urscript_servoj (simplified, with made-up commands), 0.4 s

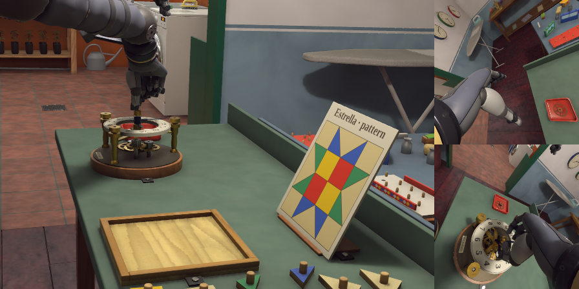R joints 85 81 -99 112 103 -42 -30, 464 -309 925, 2 3 -100, 62 79 4, 10, tips 18 29 106, 18 65 107, 7 43 71, -10 41 61, -22 40 55. L joints 84 6 -61 77 43 -98 57, 631 -24 1109, 0 0 -100, -100 0 0, 96, tips 15 12 123, 21 -106 124, 4 -106 125, -13 -107 122, -28 -104 102. Torso joints 693. Base. Camera -137 -1465 1230, 55 79 -28, 83 -56 5
right: servoj([1.4906, 1.4170, -1.7295, 1.9566, 1.8053, -0.7355, -0.5287])
right: rq_move(228)
right: set_thumb([0.018, 0.029, 0.106])
right: set_index([0.018, 0.065, 0.107])
right: set_middle([0.007, 0.043, 0.071])
right: set_ring([-0.010, 0.041, 0.061])
right: set_little([-0.022, 0.040, 0.055])
left: servoj([1.4710, 0.1003, -1.0598, 1.3505, 0.7498, -1.7175, 0.9872])
left: rq_move(0)
left: set_thumb([0.015, 0.012, 0.123])
left: set_index([0.021, -0.106, 0.124])
left: set_middle([0.004, -0.106, 0.125])
left: set_ring([-0.013, -0.107, 0.122])
left: set_little([-0.028, -0.104, 0.102])
set_torso([0.693])
set_base([0.000, 0.000, 0.0000])

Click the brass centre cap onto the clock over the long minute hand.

right: servoj([1.4905, 1.4167, -1.7297, 1.9561, 1.8060, -0.7357, -0.5298])
right: rq_move(242)
right: set_thumb([0.018, 0.032, 0.107])
right: set_index([0.018, 0.061, 0.108])
right: set_middle([0.006, 0.044, 0.074])
right: set_ring([-0.010, 0.041, 0.066])
right: set_little([-0.021, 0.039, 0.059])
set_base([0.000, 0.000, -0.0001])
